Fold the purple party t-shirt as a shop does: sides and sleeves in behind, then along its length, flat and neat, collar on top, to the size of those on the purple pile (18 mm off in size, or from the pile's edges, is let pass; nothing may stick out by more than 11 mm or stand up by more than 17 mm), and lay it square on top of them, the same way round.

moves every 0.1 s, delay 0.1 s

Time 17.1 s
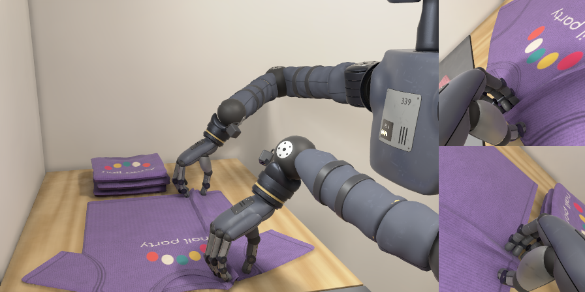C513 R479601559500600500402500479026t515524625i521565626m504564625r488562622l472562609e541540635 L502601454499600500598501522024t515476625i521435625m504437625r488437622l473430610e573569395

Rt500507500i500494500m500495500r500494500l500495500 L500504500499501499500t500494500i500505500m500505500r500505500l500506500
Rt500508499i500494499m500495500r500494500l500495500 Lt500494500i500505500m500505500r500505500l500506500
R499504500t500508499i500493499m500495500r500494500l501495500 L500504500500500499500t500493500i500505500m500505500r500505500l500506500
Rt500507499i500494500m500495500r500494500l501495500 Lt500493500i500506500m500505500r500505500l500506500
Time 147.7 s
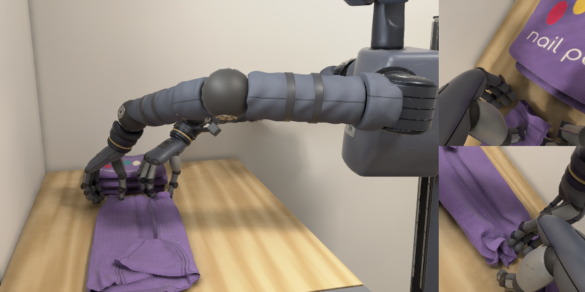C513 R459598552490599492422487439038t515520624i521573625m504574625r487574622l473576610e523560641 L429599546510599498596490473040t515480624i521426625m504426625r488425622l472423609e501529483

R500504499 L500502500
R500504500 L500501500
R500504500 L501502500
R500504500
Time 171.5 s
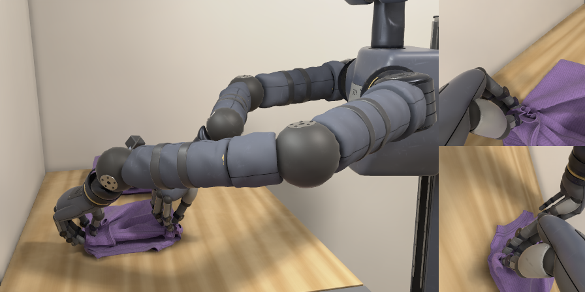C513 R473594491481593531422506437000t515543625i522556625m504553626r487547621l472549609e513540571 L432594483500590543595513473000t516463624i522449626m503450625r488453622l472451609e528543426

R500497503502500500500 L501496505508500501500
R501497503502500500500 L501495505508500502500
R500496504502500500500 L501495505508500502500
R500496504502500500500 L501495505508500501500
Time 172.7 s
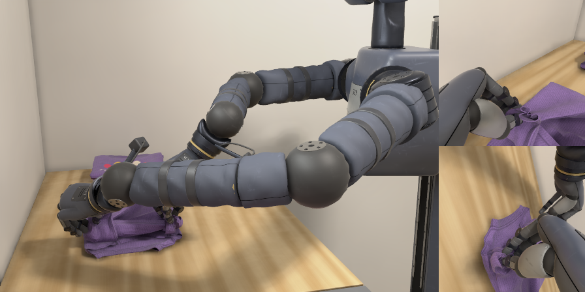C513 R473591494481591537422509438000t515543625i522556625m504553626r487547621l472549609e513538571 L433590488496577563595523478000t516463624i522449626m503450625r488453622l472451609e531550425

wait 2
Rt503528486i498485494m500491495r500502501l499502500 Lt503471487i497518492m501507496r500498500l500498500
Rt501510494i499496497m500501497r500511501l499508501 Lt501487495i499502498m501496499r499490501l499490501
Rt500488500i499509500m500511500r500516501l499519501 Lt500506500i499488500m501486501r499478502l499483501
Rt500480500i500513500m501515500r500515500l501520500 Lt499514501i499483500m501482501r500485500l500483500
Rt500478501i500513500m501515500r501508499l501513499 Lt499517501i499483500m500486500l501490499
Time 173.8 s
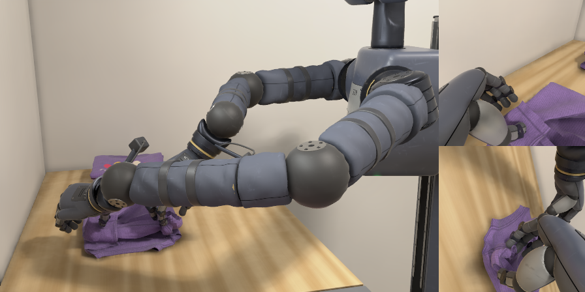C513 R473591494481591537422509438033t515523624i521571625m504571625r487570622l472573609e513538571 L432590488496577563595523478032t515477624i521429625m504430625r488430621l472428610e531550425

Rm500499500
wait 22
R500496499 L501496498498500500500
R500490498498500499500 L501491496496500500500
R500484497496501498500 L502486495493499500500
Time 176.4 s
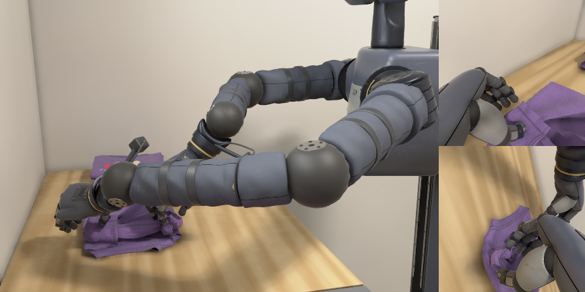C513 R473590494481591537422509438032t515523624i521570625m504570625r487570622l472573609e513538571 L433590487496578562595523478031t515477624i521430626m504430625r488430621l473428610e532550425

R500482497494501498500 L502484495491499500500
R499485499493501497500 L502485498489499499500e499477498
R498489501492502497500 L501490501488498498500e496477501
R497493505491503496500 L500493505487496498500e494477503
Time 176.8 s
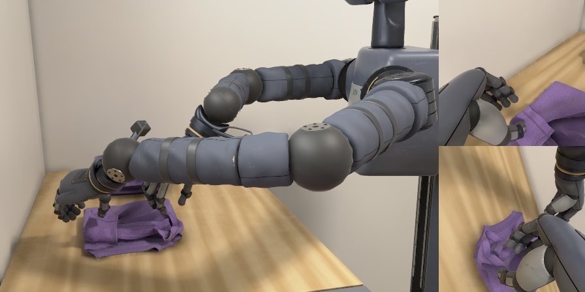C513 R473584492485594530422507438032t515523624i521570625m504570625r487570622l472573609e512536573 L433584485496585552595519476031t515477624i521430626m504430625r488430621l473428610e532542423

R496497509491503496500 L500496509487496498500
R493498513491504496500e495504523 L500497513487496498500
R492498516491504496500e494496525 L500498517487495498500
R490499520491504496500e495494530 L500498521486495498500
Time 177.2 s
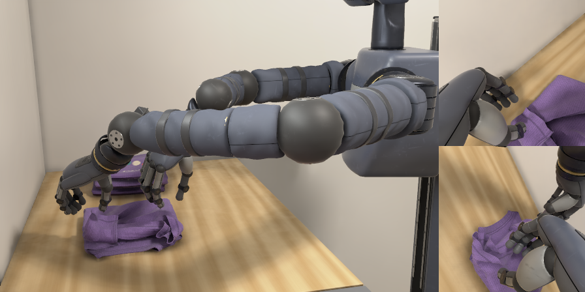C513 R471582494491598519420504441032t515523624i521570625m504570625r487570622l472573609e510538581 L433582487496593537597513478031t515477624i521430626m504430625r488430621l473428610e528533426

R489499524492503497500e495499531 L500499524487495498500
R489498524493503497500 L498496525489496499500
R490500522494503497500 L499499523490497498500
R492499516495502498500 L499499518493498499500
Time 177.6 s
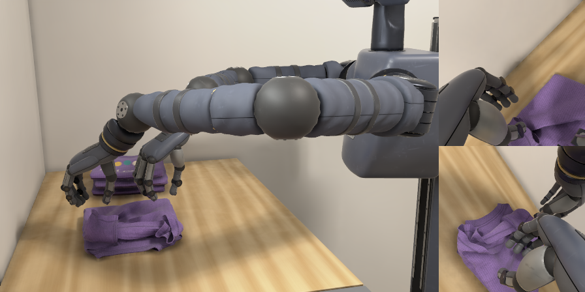C513 R466582504497600506416501445032t515523624i521570625m504570625r487570622l472573609e508537593 L433582497497599517599506484031t515477624i521430626m504430625r488430621l473428610e521527434

R495500512497501499500 L500500512495498499500
R498500506498500499500 L501500506
hold
hold
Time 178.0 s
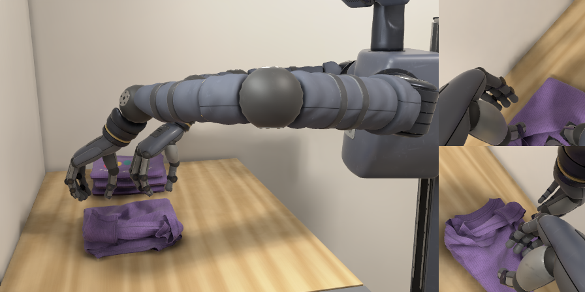C513 R464581509500600500415500447032t515523624i521570625m504570625r487570622l472573609e508539600 L433581502498600509599503487031t515477624i521430626m504430625r488430621l473428610e517525440

L500500500
R500501500
R499503501 L500502501499500500500
R499506501499500500500 L500505501499500499500
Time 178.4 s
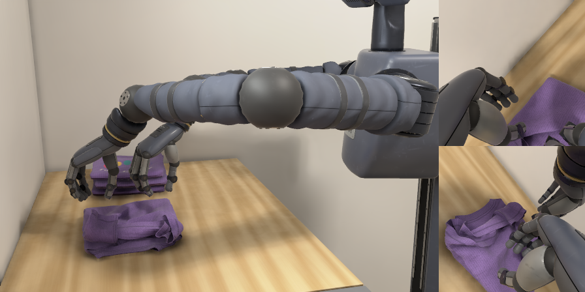C513 R464582509500600500415500447032t515523624i521570625m504570625r487570622l472573609e508539600 L433581502498600509599503487031t515477624i521430626m504430625r488430621l473428610e517525440

R498510501498499501500 L499508500499500499500
R497513501498498501500 L499510500498499498500
R497515501497498501500 L499512501497499498500
R497515501496498501500 L499512501497499498500
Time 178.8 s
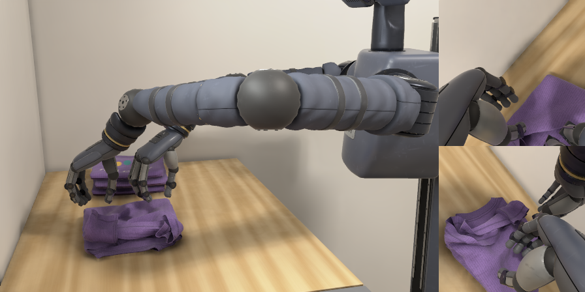C513 R463586509499600498416498445032t515523624i521570625m504570625r487570622l472573609e508542601 L433585502500600507599501487031t515477624i521430626m504430625r488430621l473428610e516526441

R498514501496498501500 L500511500497499498500
R499512501496498501500 L500510500497499498500
R500509501496498501500 L500507500497499498500
R500506500497498501500 L500505500497499498500
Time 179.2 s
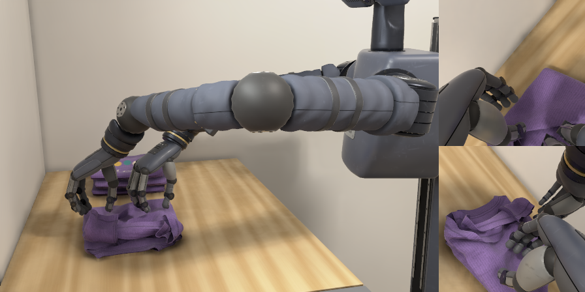C513 R462592509498600492418494443032t515523624i521570625m504570625r487570622l472573609e508547604 L432589502503600502599497488031t515477624i521430626m504430625r488430621l473428610e514527444

R500503497498499500500 L500503498
R501502494 L501502495
R502500490499500500500 L502501490
R503500486 L503500487
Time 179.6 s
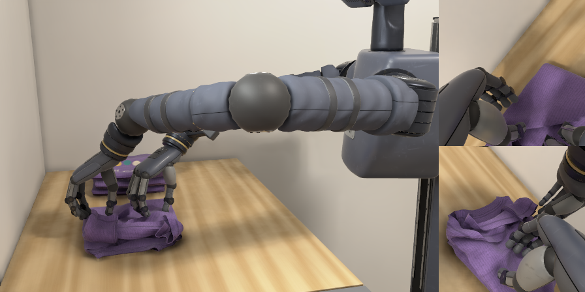C513 R462594508498599489419492442032t515523624i521570625m504570625r487570622l472573609e509550604 L432591501505600499599495490031t515477624i521430626m504430625r488430621l473428610e513527444

R503500485499500500500 L503500484
R504500484 L503500483
R504500485499500500500e500498487 L504501484e507497491
R503501486499500500500e500498489 L504501486
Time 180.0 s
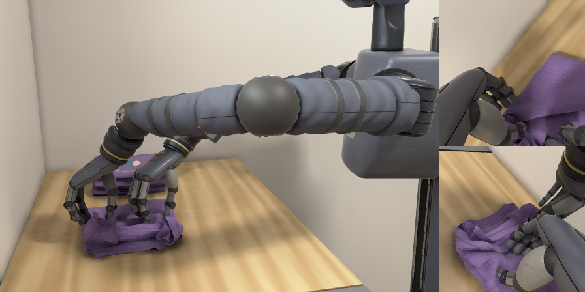C513 R463594502498599488419491442032t515523624i521570625m504570625r487570622l472573609e509550599 L434591494505600500599495489031t515477624i521430626m504430625r488430621l473428610e516528440

R503500487499500500500 L503500487
R503500487499500500500 L503501488
R502500488499500500500 L503501487
R503501488499500500500 L503501487
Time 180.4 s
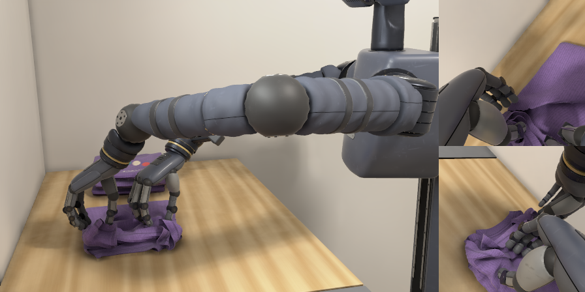C513 R465594496498599486419490442032t515523624i521570625m504570625r487570622l472573609e509550594 L435592489505600500599495489031t515477624i521430626m504430625r488430621l473428610e519527436

R503501488499500500500 L503501487
R503500488499500500500 L503501487
R503500487498500500500 L503501487
R502501488 L503501487
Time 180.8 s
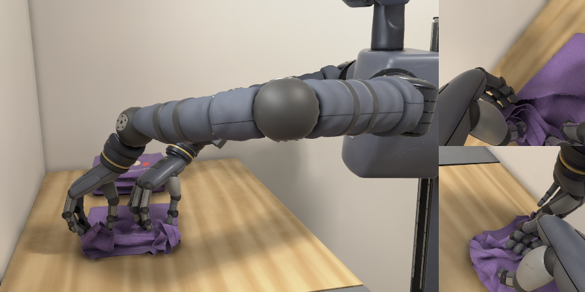C513 R466594490498599485419490442032t515523624i521570625m504570625r487570622l472573609e509551590 L436592483505600500599495489031t515477624i521430626m504430625r488430621l473428610e522528432

R503501487499500499500 L503502487
R503501486499500499500 L503502485
R503501485499500500500 L503503485
R502501486499500500500 L503503485
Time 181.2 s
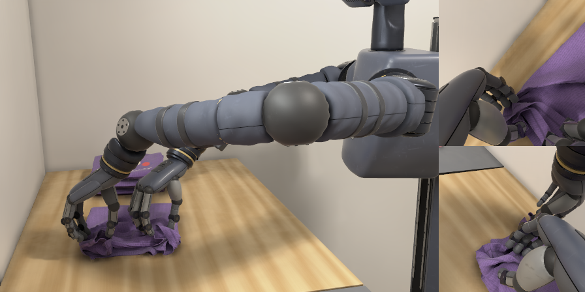C513 R467595485499599483419490442032t515523624i521570625m504570625r487570622l472573609e510551585 L438593477505600500599495489031t515477624i521430626m504430625r488430621l473428610e525529429

R503501487498500500500 L503502486
R502501489 L502502487
R503501492 L502501490
R502500495499500500500 L502500493
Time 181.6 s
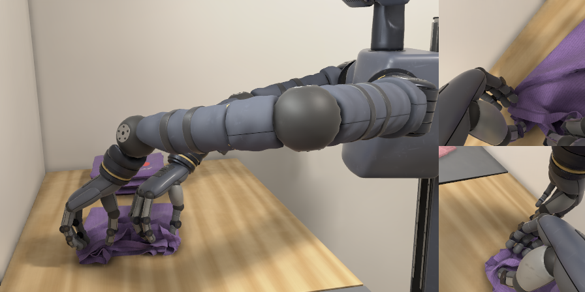C513 R468595479499598481419489443032t515523624i521570625m504570625r487570622l472573609e512552580 L439594471505600500599495489031t515477624i521430626m504430625r488430621l473428610e528530426

R502497497e499495498 L501497495
R502493498 L501494496e502493499
R501488498 L501489497e502493499
R501485499 L501487498
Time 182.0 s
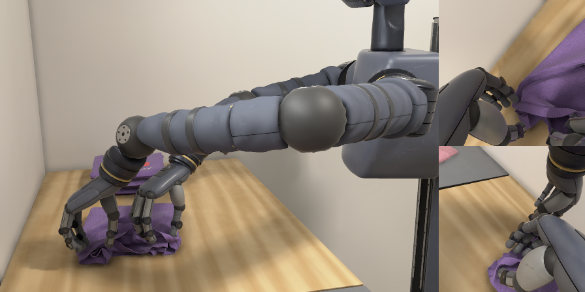C513 R469594477499598481419488443032t515523624i521570625m504570625r487570622l472573609e512551579 L440593468505600500599495489031t515477624i521430626m504430625r488430621l473428610e530529425

R501485499 L501487498
R501487500e498487500 L500487499
R500490500e498485500 L500490499
R500493501e498488500 L500493500
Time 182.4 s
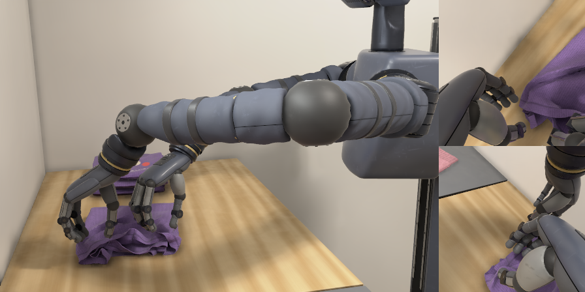C513 R469588476499598480419488443032t515523624i521570625m504570625r487570622l472573609e511547578 L440588467505600500599495489031t515477624i521430626m504430625r488430621l473428610e531528424

R500496500
hold
R500500500
hold
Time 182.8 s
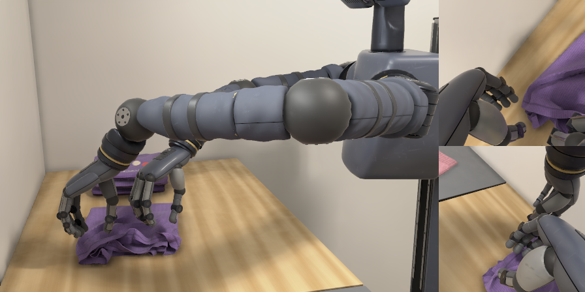C513 R469586476499598480419488443032t515523624i521570625m504570625r487570622l472573609e511544578 L440586467505600500599495489031t515477624i521430626m504430625r488430621l473428610e531527424

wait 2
R499498504501498500500
R497495509502496500500
R495493514504494501500
R494492518505492501500
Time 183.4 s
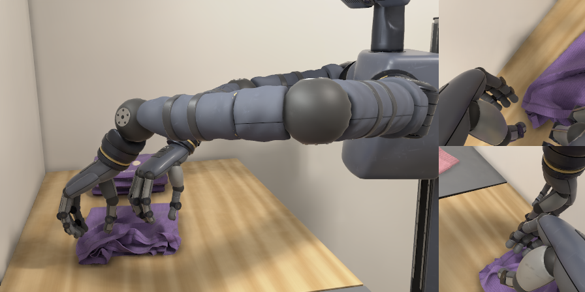C513 R469585478500598482421489440032t515523624i521570625m504570625r487570622l472573609e510543580 L440586467505600500599495489031t515477624i521430626m504430625r488430621l473428610e531527424

R492491523506491501500
R491491526506489501500
R490493528507488500500
R490495529507489500500e497486516
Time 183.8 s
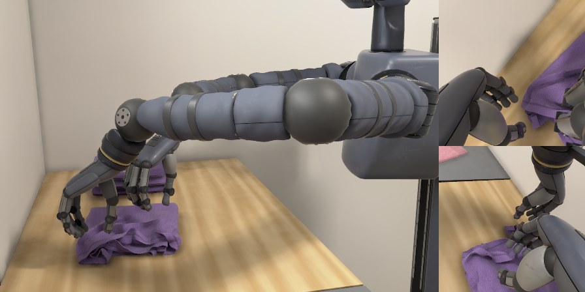C513 R465581489500600491431494427032t515523624i521570625m504570625r487570622l472573609e509541586 L440586467505600500599495489031t515477624i521430626m504430625r488430621l473428610e531527424

R490496530506489501500e497484520
R490498531505488501500e498492521
R490501532503488500500
R490503533501488500500
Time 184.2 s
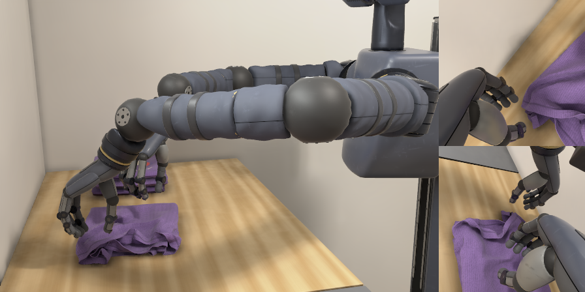C513 R460580503500600500445500416032t515523624i521570625m504570625r487570622l472573609e508536594 L440586467505600500599495489031t515477624i521430626m504430625r488430621l473428610e531527424

R489503534500488500500
R490505534500488500500
R491506531500489500500
R492506526500491500500
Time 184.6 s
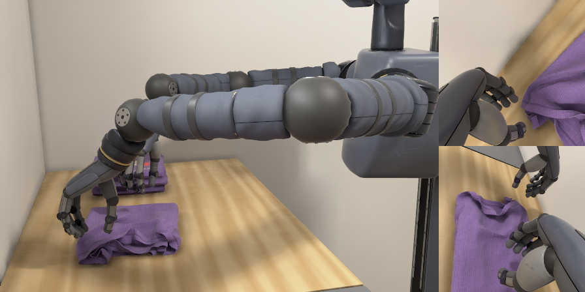C513 R456582517499600500461500408032t515523624i521570625m504570625r487570622l472573609e508540604 L440586467505600500599495489031t515477624i521430626m504430625r488430621l473428610e531527424

R494504519500493500500
R497503513500495500500
R499502506
R499501502
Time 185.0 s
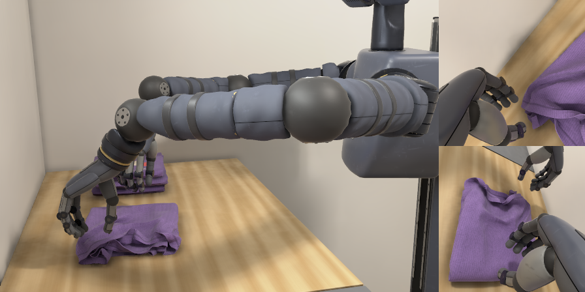C513 R454584525500600500469500405032t515523624i521570625m504570625r487570622l472573609e508544609 L440586467505600500599495489031t515477624i521430626m504430625r488430621l473428610e531527424

hold
hold
R502498495500502499500t500495500i500504500m500505500r500505500l500505500 L500499500500499500500t500504500i500495500m500496500r500495500l500496500
R504496490499504499500t500493500i500507500m500508500r500508500l500507500e499493497 Lt500506500i500493500m500494500r500493500l500494500
R506495483498507500500m500506500 L500499500500499500500
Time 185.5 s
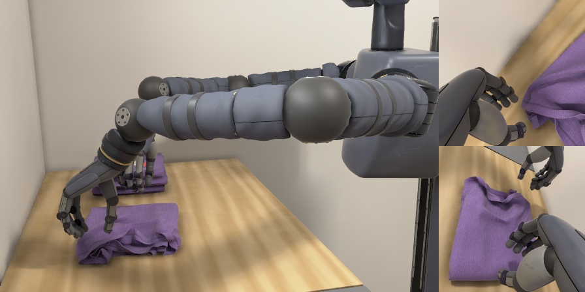C513 R454584524500600500468500405034t515522624i521571625m504571625r487572622l472574609e508544609 L440586467505600500599495490033t515477624i521429626m504429625r488429621l473426610e531527424

R508495478498509499500 L500499501500498501500
R510495473498511499500 L499499501500497501500
R511496471497512499500 L498499501500497501500
R512497470496513499500 L498499501500497501500
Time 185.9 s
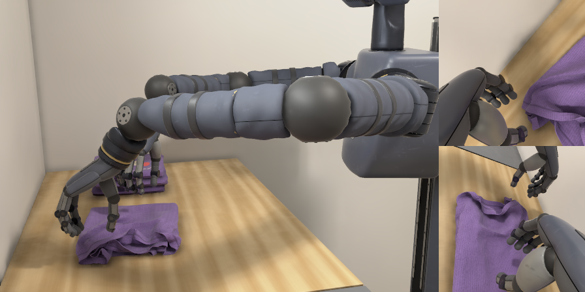C513 R457582515501600497456498410045t515517624i521577625m504577625r487578622l472579609e508541605 L439586467504600500600496493043t515482624i521424626m504424625r488423621l473422610e531527424

R512498471497513498500 L498499502500497501500
R511499472497513498500 L498500502500497501500
R511499472497513498500 L497500502500497501500
R512501471497513498500e500493478 L496501502500496501500
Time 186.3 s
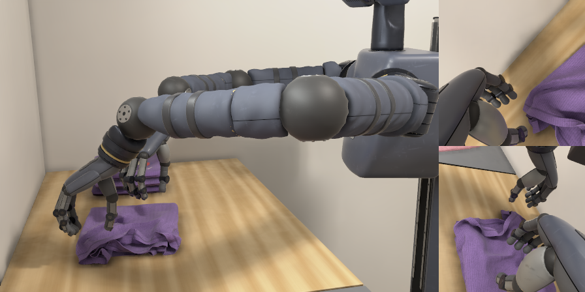C513 R462581502503600492440495420045t515517624i521577625m504577625r487578622l472579609e508539599 L438585468503600500600497497044t515482624i521423626m504424625r488423621l473422610e530526425

R512503470497514498500 L496501503500495501500
R512505471498514498500 L496502503500495501500
R512507472498514498500 L495503504500496501500
R510509475497514498500 L495504504500496500500
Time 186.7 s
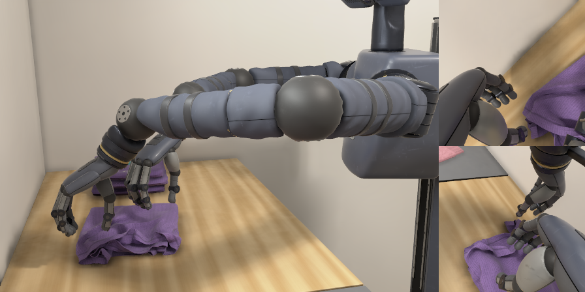C513 R467582489504599487425494434045t515517624i521577625m504577625r487578622l472579609e508537589 L437586469501600500600499504044t515482624i521423626m504424625r488423621l473422610e528527427

R508512480498514498500 L495505503499495500500
R505515487498511498500 L496509503499495501500
R503519493499507499500 L497514503500496501500
R501523497500505499500 L498520501
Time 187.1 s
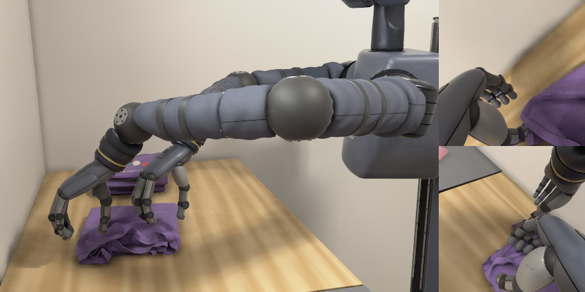C513 R471586481504599484414495449045t515517624i521577625m504577625r487578622l472579609e510539579 L435588470501600500600499510044t515482624i521423626m504424625r488423621l473422610e525527429

R501524498 L499522500500498500500e495505504
R500520499500501500500e502516497 L500519501
R500514500500501500500e502516498 L500513501500499500500
L500507501
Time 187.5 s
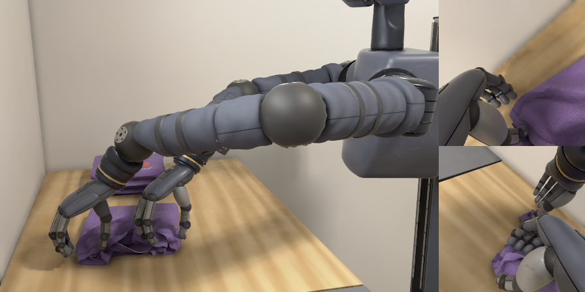C513 R471597479504599483411496454045t515517624i521577625m504577625r487578622l472579609e511545577 L434597471500600500599500514044t515482624i521423626m504424625r488423621l473422610e524530430

R500502500
hold
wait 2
Rt500505500i500496500m500496500r500496500l500496500 L501500500t500495500i500505500m500504500r500504500l500502500
R500501500t500506500m500495500r500495500l500495500 L501501500t500494500i500506500m500505500r500505500l500503500
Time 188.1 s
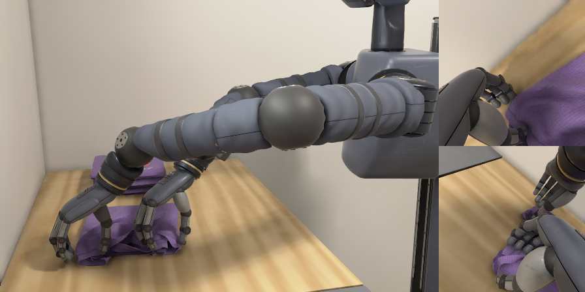C513 R471599479504599483411496455045t515517624i521577625m504577625r487578622l472579609e511547577 L434599471501600500599499514044t515482624i521423626m504424625r488423621l473422610e523531431

R499502500i500496500m500495500r500495500l500495500 L501501500i500506500m500505500
R499502499t500504500i500496500m500495500r500495500l500495500 L501502500t500496500i500506500m500505500r500504500l500503500
R499502499t500504500i500496500m500495500r500495500l500495500 Lt500496500i500506500m500505500r500504500l500503500
R499502499i500496500m500495500r500495500l500495500 L502501501t500496500i500506500m500505500r500504500l500504500
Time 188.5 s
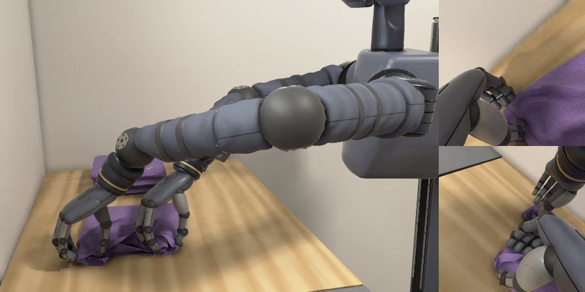C513 R471599479504599483411496455034t515523624i521572625m504571625r487572622l472573609e512548577 L434600471501600500599499514031t515477624i521431626m504430625r488428621l472425610e524531430

R498501499t500504500i500496500m500495500r500495500l500495500 Lt500495500i500506500m500505500r500504500l500504500
Rt500504500i500496500m500494500r500494500l500495500 L501500500t500495500i500506500m500505500r500504500l500504500
R499500499t500504500i500496500m500494500r500494500l500495500 L501501500t500495500i500507500m500505500r500504500l500505500
R498500499t500504500i500496500m500494499r500494500l500495500 L502501500t500495500i500507500m500505500r500504500l500505500
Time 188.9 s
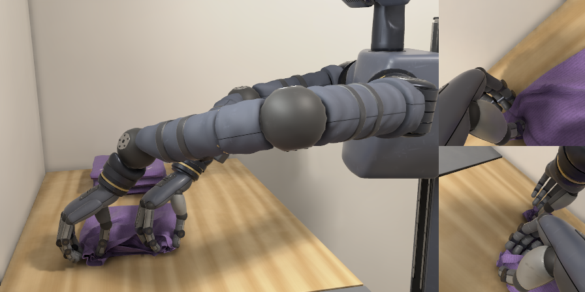C513 R470600478504599483411496455024t515527624i521567625m504565626r487566622l472567609e512548576 L435600471501600500599499514020t515473625i521439626m504437625r488434621l472430610e524531430

Rt500504500i500496500m500494499r500494500l500495500 Lt500494499i500507499m500505500r500504500l500506500
R499501499t500504500i500496500m500494500r500494500l500495500 L501500500t500494499i500507499m500505500r500504500l500506500
R498501499t500505500i500496500r500494500l501495500 L501500501t500494500i500506499m500505500r500504500l500506500
Rt500505500i500496500m500495500r500494499l501495500 Li500506499m500505500r500504500l500506499
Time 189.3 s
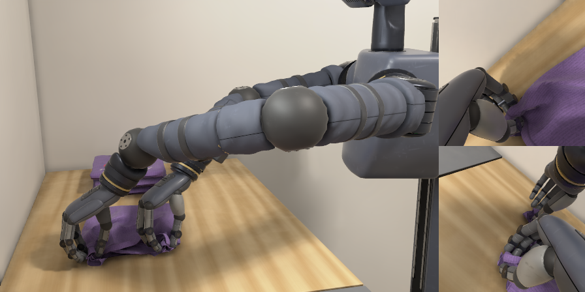C513 R470599478504599483411496455014t515531625i521562625m504558625r487559622l472560609e512548575 L435600471501600500599499514008t515468624i521447626m504443625r488439621l472437610e524531430

R499501500t500506500i500496500m500494500r500494499l500495500 L501501500t500494500i500506499m500505500r500504500l500507499
R499501500t500507499i500495500m500494499r500494500l500495500 L501501500t501492499m500506499r500504500l501506500
R499501499t500508499i500495500m500494499r500495500l500495500 Lt501496499m500507499r500504500l501505500
Rt500508499i500495500m500493499r501495500l500495500 Lt501488497i499506498m500504498r500509500l500506500
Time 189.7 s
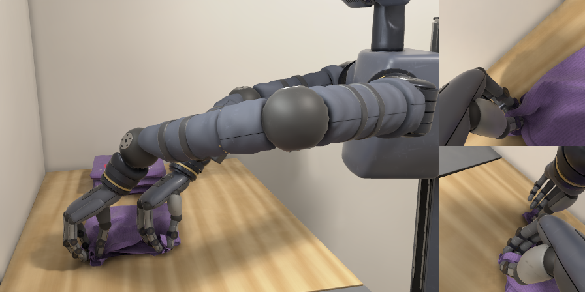C513 R469599478504599483411496455005t515535625i521557626m504553626r487552622l472554609e512548575 L436600471500600500599500514004t515467626i522449626m504447626r488444621l472446609e524531430

Rt499502499i500494499 Lt502475491i498512495m501506496l500504500
Ri500493499m500498499 Lt504464485i497518492m501509495
Ri500493499 Lt505462482i497521490m501510494
Rt500506499i499496499m500497499 L500501500
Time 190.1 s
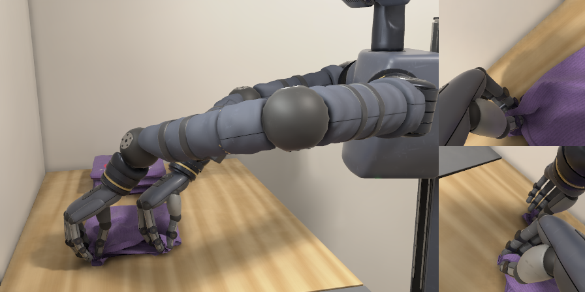C513 R469599477504599483411496455003t515534626i522553626m504550626r488548622l472549609e512548574 L436600471501600500599499514002t515465625i522449626m503448626r488452622l472451609e524531430

Rt501518495i499493497m501494498
Rt503530488i498488494m501490495
Rt504538482i498483492m501488494
Rt504538482i498483492
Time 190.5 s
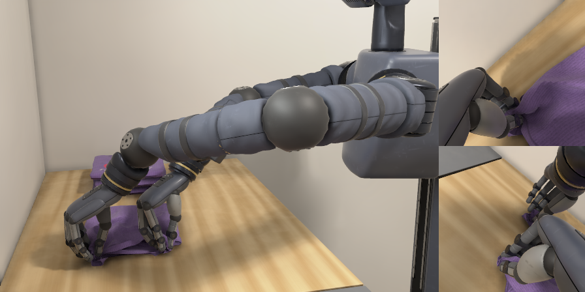C513 R469599477504599483411496455000t515534626i521550625m504550626r488548622l472549609e512548574 L436600471501600500599499514001t515464625i522448626m502448626r488453622l472451609e525531430

hold
hold
hold
R500499501 L500499501
R499496502499500500500 L500496501499500500500
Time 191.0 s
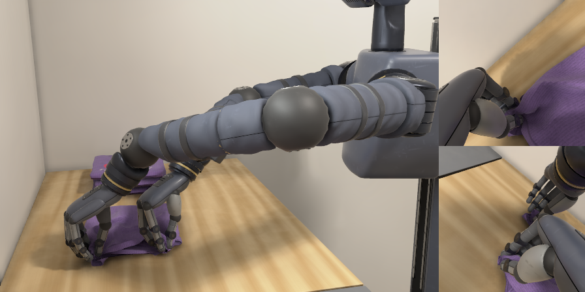C513 R469599477504599483411496455000t515536625i522551626m502549626r488547622l472549609e512548574 L436600471501600500599499514001t515464625i522448626m502448626r488453622l472451609e525531430

R499493502 L499492502
R500489503499500500500 L499489503498500500500
R500486504498501500500 L500486504498500500500
R499485504 L500485504498500500500
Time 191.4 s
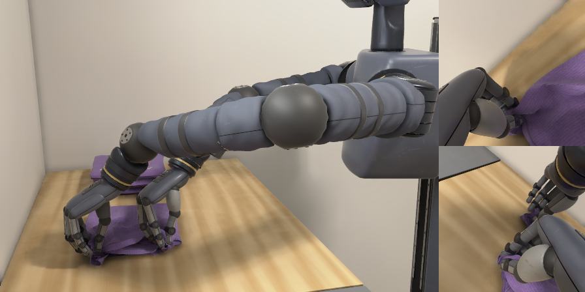C513 R469597478504598482411496454000t516537625i522551626m502549626r488547622l472549609e512547576 L436597472501600498599499514001t515464625i522448626m502448626r488453622l472451609e524530430

R500486504499500499500 L499486503498500500500
R500488503499500499500m503489494 L499488503498500500500
R500492502 L499491502
R500495501 L500495501
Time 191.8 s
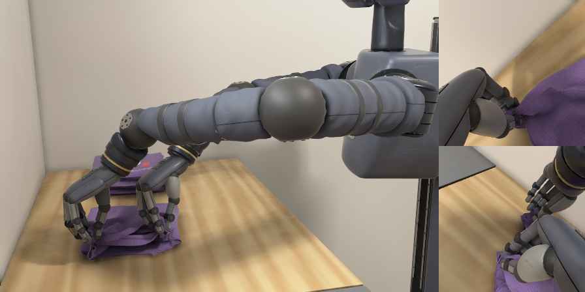C513 R468591480505598480411495455000t516538625i522552626m504549626r488547622l472549609e511545579 L436591473501600496599500514001t515464625i522448626m502448626r488453622l472451609e524527431

R500497501 L500498500
hold
hold
hold
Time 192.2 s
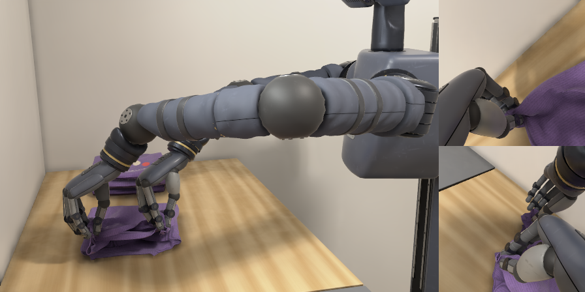C513 R468589480505598480411495455000t518538625i523552626m508550627r488547622l472549609e511544579 L435590473501600495599500514001t515464625i522448626m502448626r488453622l472451609e523527431

hold
R500495501499500500500 L500495501499501500500
R500490503 L500490502
R500484506498500500500 L500483505499501499500e499490503
R500480508 L499479508499502499500e498488505
R499476510498500500500e497487513 L498475510499503500500e497488506
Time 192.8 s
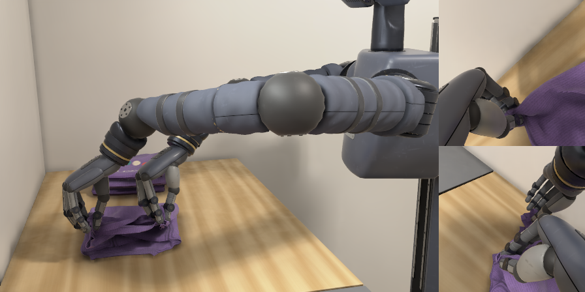C513 R468585481505597478411494455000t518538625i523552626m508550627r488547622l472549609e510543581 L435586474501600494599499513001t515464625i522448626m502448626r488453622l472451609e523525432

R500473512497499500500e497480516 L498474512499503500500e499495503
R499473514497499499500e497476518 L498473513499502499500e496489508
R499475515498500499500e498481517 L498475515499502499500e495485511
R499476516498500499500e499486518 L497475516499502500500
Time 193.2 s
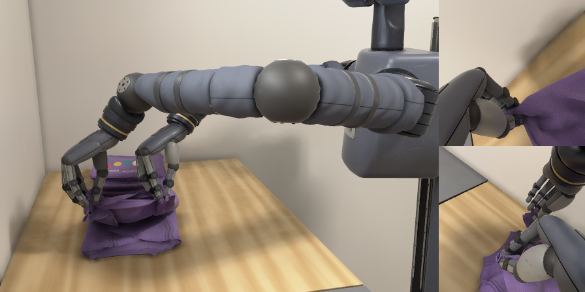C513 R468575486505597475411493455000t518538625i523552626m508550627r488547622l472549609e508535588 L434575479502600493600499509001t515464625i522448626m502448626r488453622l472451609e522521435

R498477517497500499500e499485518 L498477517498502499500
R497478519e500487521 L498478518
R497479521498500500500e500491521 L497478521499501500500
R497479523497500500500e501494525 L497480523499500500500
